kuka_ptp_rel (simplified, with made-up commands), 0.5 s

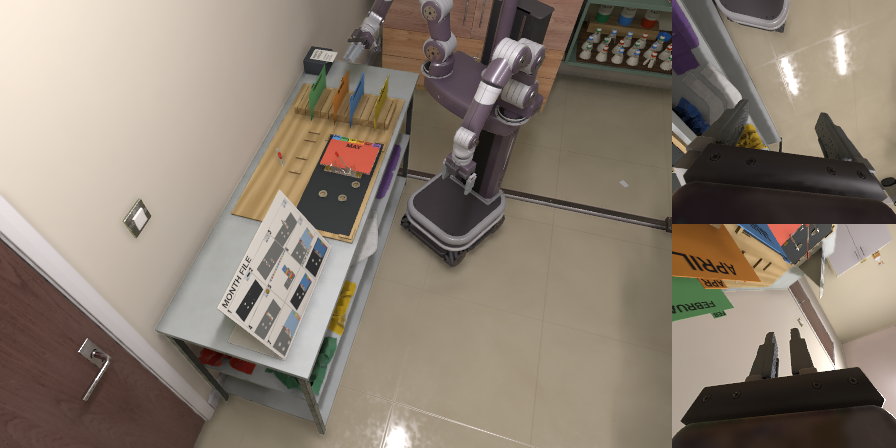R joints 77 12 26 118 -100 -77 48, 335 -421 276, 92 27 -27, -16 91 37, 20. L joints 7 10 38 99 0 33 -7, 403 228 113, 0 0 -100, 0 100 0, 94. Torso joints 685. Base. Camera 1416 864 1482, -34 -47 -81, -75 65 -6

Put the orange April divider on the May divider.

R: PTP_REL {A1 11.84, A2 18.04, A3 -2.12, A4 -21.29, A5 -18.25, A6 -8.01, A7 -13.16}
